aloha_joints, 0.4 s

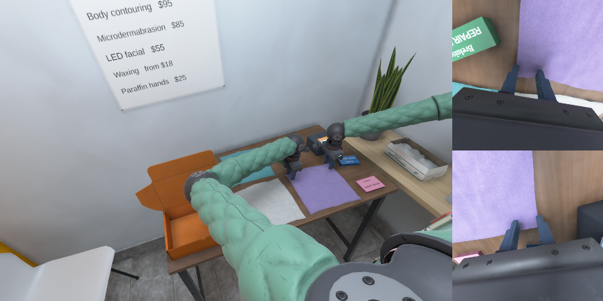R joints 71 59 -102 104 72 -66 -31, 689 -367 22, 0 0 -100, 99 -15 0, 33. L joints 65 12 -93 85 66 -80 -22, 718 -155 21, 0 0 -100, -99 15 0, 33. Torso joints 811. Base. Camera 100 354 856, 74 -22 -64, -38 -92 -12
[1.143, 0.205, -1.626, 1.486, 1.155, -1.396, -0.393, 0.30, 1.241, 1.027, -1.776, 1.816, 1.255, -1.145, -0.545, 0.30, 0.811, 0.000, 0.000, 0.000]

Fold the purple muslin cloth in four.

[1.140, 0.205, -1.627, 1.484, 1.152, -1.394, -0.393, 0.30, 1.239, 1.025, -1.776, 1.812, 1.253, -1.142, -0.545, 0.30, 0.811, 0.000, 0.000, 0.000]
